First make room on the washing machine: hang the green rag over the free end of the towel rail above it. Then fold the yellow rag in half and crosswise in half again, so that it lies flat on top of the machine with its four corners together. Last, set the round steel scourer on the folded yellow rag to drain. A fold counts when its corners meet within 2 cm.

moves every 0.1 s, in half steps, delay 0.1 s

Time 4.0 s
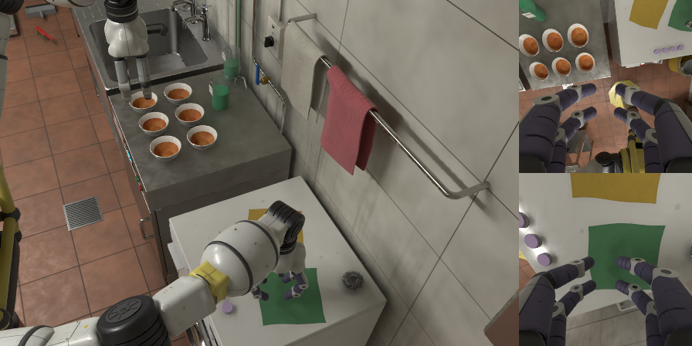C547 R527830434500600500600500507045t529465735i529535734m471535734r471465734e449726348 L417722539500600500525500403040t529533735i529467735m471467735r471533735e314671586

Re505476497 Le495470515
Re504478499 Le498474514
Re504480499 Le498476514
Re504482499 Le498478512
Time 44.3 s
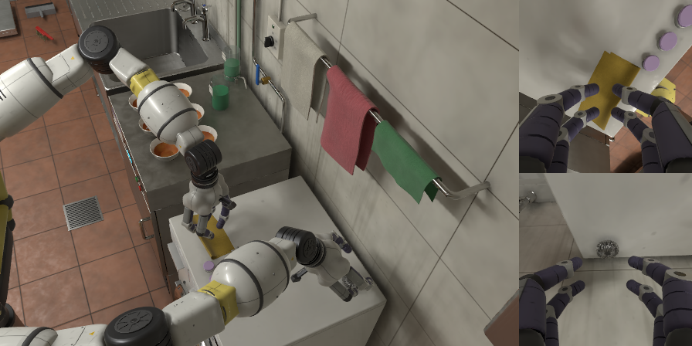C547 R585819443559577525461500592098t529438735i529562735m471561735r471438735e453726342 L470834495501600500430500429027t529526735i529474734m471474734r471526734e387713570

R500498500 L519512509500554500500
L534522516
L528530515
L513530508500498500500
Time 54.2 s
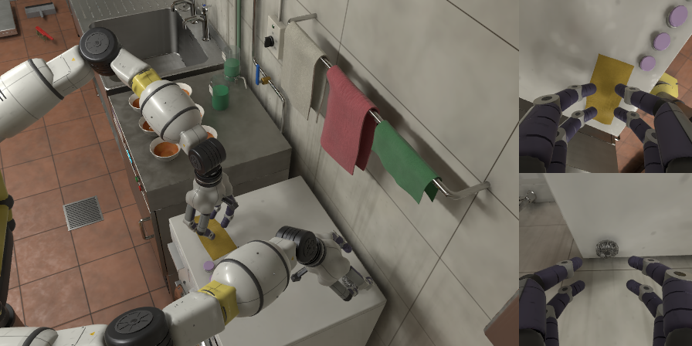C547 R585819444559577525461500592098t529438735i529562735m471561735r471438735e453727342 L473832494500600500453500412038t529532735i529468735m471469735r471532735e388710567

L498500502500402500500
L500498500500402500500e497468479
L500500500500404500500
L500498500500406500500e496466477
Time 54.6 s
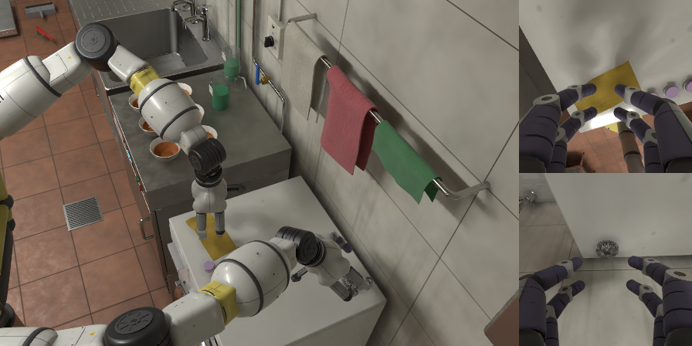C547 R585819443559577525461500592098t529438735i529562735m471561735r471438735e453727342 L473832494500600500526500403038t529532735i529468735m471469735r471532735e388703562

L500500500500430500500
L500498500500468500500
hold
hold
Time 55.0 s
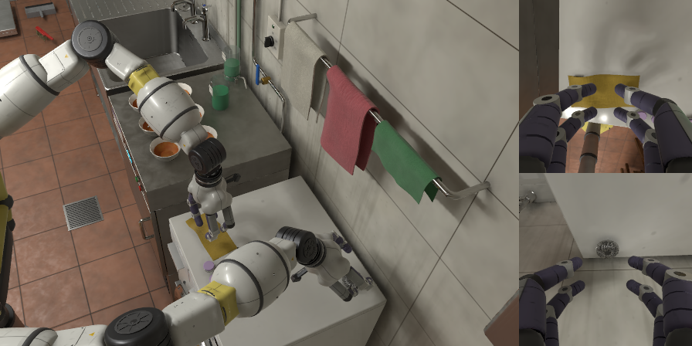C547 R585819443559577525461500592098t529438735i529562735m471561735r471438735e453727342 L473832494500600500556500417038t529532735i529468735m471469735r471532735e388700560

L498504500
L493528503500498500500e505530519
L490554509500494500500e508546526
L492562511500494500500e509542518
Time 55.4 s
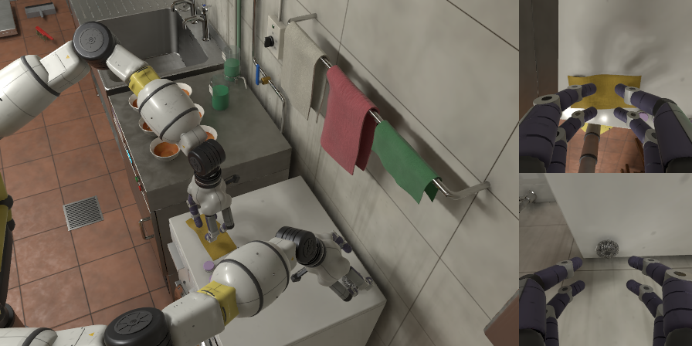C547 R584818443559577525461500592098t529438735i529562735m471561735r471438735e453727342 L472835494500600500557500418038t529532735i529468735m471469735r471532735e388702561

L497542504500500500500
L496518499500514500500
L494506499500530498500
L492506501500536500500
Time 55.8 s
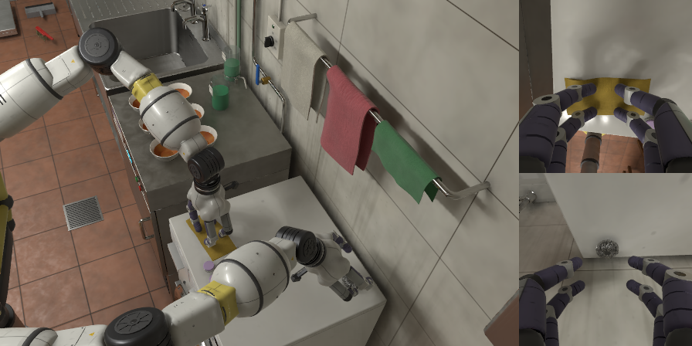C547 R584818443559577525461500592098t529438735i529562735m471561735r471438735e453727342 L471842495500600500549500413037t529531735i529468735m471469735r471532735e389709564

L490504500500536500500t500501500
L490504500500538502500
L490504500500536502500
L492504501500536502500t500501500e499508508
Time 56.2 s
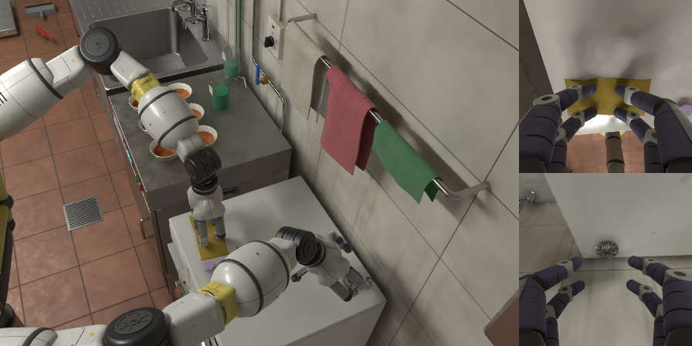C547 R584819443559577525461500592098t529438735i529562735m471561735r471438735e453727342 L469842495500600500527500404038t529531734i529468735m471469735r471532735e389710566

L492504501500536500500e496506510
L490504500500536500500e496508511
L490504500500536502500e498510510
L490504500500538502500e498512512
